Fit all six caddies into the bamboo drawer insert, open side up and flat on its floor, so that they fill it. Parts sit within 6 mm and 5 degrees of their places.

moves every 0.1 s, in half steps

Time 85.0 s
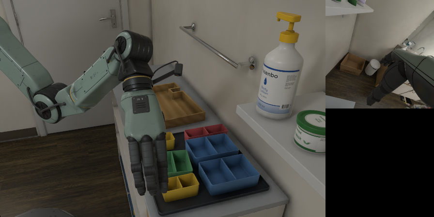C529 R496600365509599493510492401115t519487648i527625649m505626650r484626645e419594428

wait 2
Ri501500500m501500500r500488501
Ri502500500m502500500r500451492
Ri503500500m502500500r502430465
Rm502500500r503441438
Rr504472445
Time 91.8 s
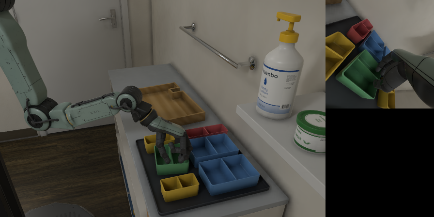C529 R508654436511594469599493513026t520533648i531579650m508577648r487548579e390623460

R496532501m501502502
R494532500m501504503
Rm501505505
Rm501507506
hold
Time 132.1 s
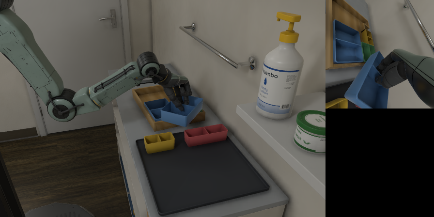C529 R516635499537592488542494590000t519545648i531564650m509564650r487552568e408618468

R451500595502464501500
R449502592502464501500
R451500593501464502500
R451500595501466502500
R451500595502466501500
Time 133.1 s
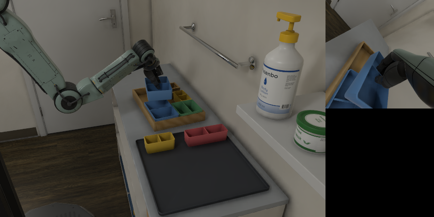C529 R489636552536592512481495598000t519545648i531564650m509564650r487552568e407616481

R455510585502474501500
R460514576502478501500
R471518557502484501500
R483522535502490501500
R492518516
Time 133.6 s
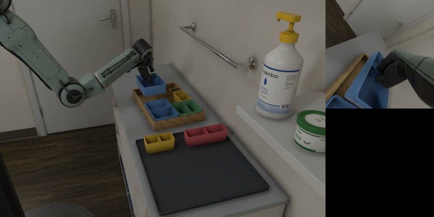C529 R479641570533593519464494593000t519545648i531564650m509564650r487552568e408615488

R497510503
hold
hold
hold
R499510498500498500500
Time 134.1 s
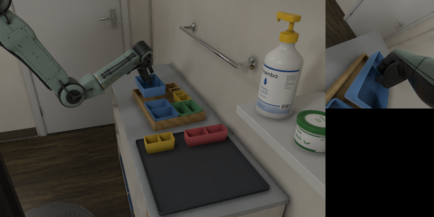C529 R479642571533592519463494593000t519545648i531564650m509564650r487552568e408615488

R495520497
R495520497
R499518498502500499500
R500522500
R500528500500500500500
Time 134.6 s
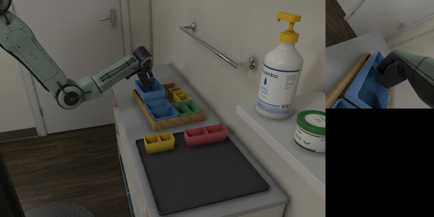C529 R478648570533592520462493592000t519545648i531564650m509564650r487552568e406616486

R500534500
R496540499
R494536498
R495530497
R497518497
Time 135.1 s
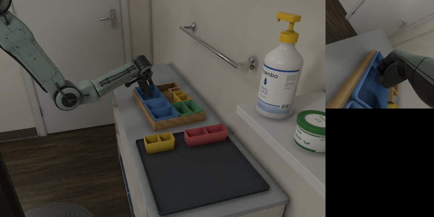C529 R478658570533592520462493592000t519545648i531564650m509564650r487552568e404617485

R498508499
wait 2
Rt501506498i500497499m499497498
R500502500t501500500i501500500m500499500
R500500500t500499500i500501500m500501500
R500498500
R500486500t500499500i499501500m500501500
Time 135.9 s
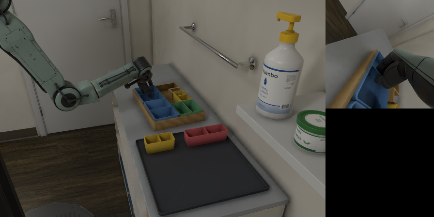C529 R477658570533592520462493592003t519543648i531565650m509565650r487552568e403617485

R501468498i500502500m500501500
R506446491501508504500t500495500i500505500m500505500r500500501
R518434480502516509500t500492500i500510500m500510500r500498505
R534442457503524511500t500494500r500499506
R547458438505530514500t500498500r500499506
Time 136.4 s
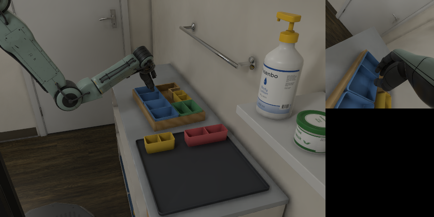C529 R483644563530594518477489597020t519536648i531575650m509575650r487550573e406617484

R553472431507534512500r500499506
R553482431508534508500r500498505
R549492432507534506500r500499504
R548494434505536503500
R548496436503536503500
